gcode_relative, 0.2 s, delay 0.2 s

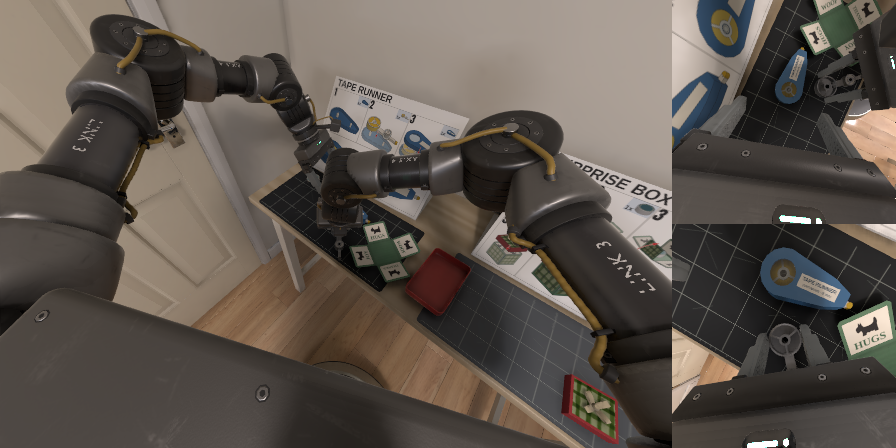R 526 121 27, 40 12 -91, 28 -96 0, 44. L 628 176 109, -10 -46 -88, -98 21 0, 100. Camera 121 20 584, 58 16 -80, 26 -96 0

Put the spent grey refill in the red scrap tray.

T1 G91 G1 X-3.3 Y-13.5 Z30.2 A0.0 B0.0 C-1.4 S38.1
